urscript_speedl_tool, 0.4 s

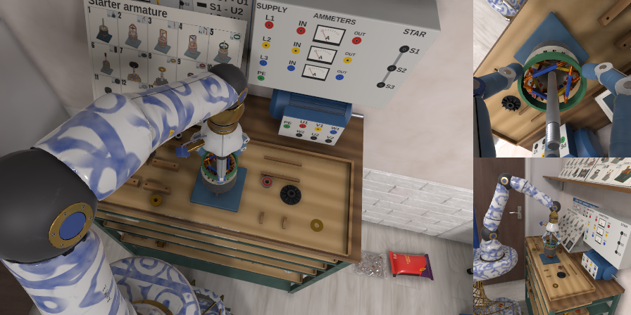R -13 641 347, -4 100 -1, -5 1 100, 79, tips 0 -48 146, 41 24 146, -41 24 146. Base. Camera 797, 4 87 48, 100 -4 0

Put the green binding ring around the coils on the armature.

speedl(in_tool([0.007, -0.001, 0.001, 0.08, -0.05, 0.01]), a=5)
rq_move(139)
set_thumb([0.000, 0.000, 0.000])
set_index([0.000, 0.000, 0.000])
set_middle([0.000, 0.000, 0.000])
set_base([0.000, 0.000, 0.000])
